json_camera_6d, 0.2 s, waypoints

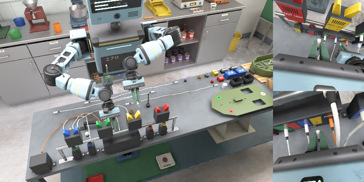R -133 221 1071, 20 97 12, -96 22 -20, 9. L 4 53 1029, 19 97 11, -96 21 -19, 9. Base. Camera 952, -3 -72 -69
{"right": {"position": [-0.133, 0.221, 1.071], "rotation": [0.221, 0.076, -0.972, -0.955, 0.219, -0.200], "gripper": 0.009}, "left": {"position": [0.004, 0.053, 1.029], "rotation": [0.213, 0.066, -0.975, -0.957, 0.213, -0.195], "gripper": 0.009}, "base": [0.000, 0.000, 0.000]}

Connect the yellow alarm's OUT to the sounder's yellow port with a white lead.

{"right": {"position": [-0.132, 0.224, 1.068], "rotation": [0.221, 0.077, -0.972, -0.955, 0.218, -0.200], "gripper": 0.000}, "left": {"position": [0.004, 0.053, 1.029], "rotation": [0.213, 0.066, -0.975, -0.957, 0.213, -0.195], "gripper": 0.000}, "base": [0.000, 0.000, 0.000]}
